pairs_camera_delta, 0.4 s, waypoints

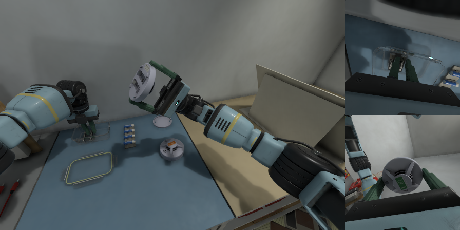R -73 -80 356, -73 -29 -62, 55 -78 -28, 99. L -376 74 641, -1 80 59, 96 -17 24, 17. Base. Camera 472, 0 -79 -61

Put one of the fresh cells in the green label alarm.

R: position x=+0 y=+0 z=+0 grip=-10 | L: position x=+0 y=-8 z=-6 grip=+11 | base forward=+0 left=+0 turn_left=+0.0
